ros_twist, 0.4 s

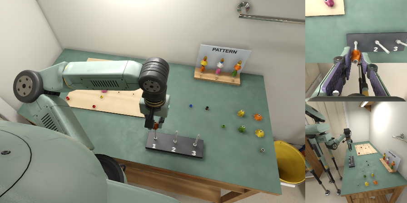R 484 -77 155, 0 0 -100, 0 -100 0, 21. Base. Camera 178 -151 738, 56 15 -82, 22 -97 -2

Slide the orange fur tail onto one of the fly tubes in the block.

twist: {linear: {x: 0.001, y: 0.000, z: -0.022}, angular: {x: 0.00, y: 0.00, z: 0.00}}
gripper: {position: 0.000}
cmd_vel: {linear: {x: 0.000, y: 0.000}, angular: {z: 0.000}}
